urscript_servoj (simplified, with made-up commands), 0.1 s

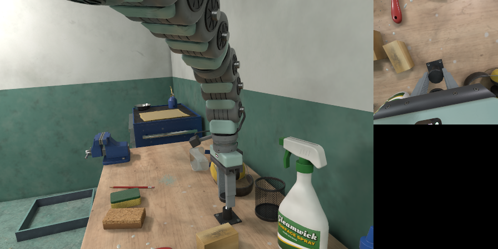R joints 0 26 -30 -6 -12 -21 -127, 495 416 67, 0 0 -100, -22 98 0, 41. Torso joints 498. Base. Camera 379 -201 434, 3 97 -23, 100 -5 -7
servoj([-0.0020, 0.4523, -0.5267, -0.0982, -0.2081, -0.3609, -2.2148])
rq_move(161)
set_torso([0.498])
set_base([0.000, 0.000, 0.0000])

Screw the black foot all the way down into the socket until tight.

servoj([0.0007, 0.4499, -0.5254, -0.0975, -0.2142, -0.3603, -1.7031])
rq_move(180)
set_torso([0.497])
set_base([0.000, 0.000, -0.0001])
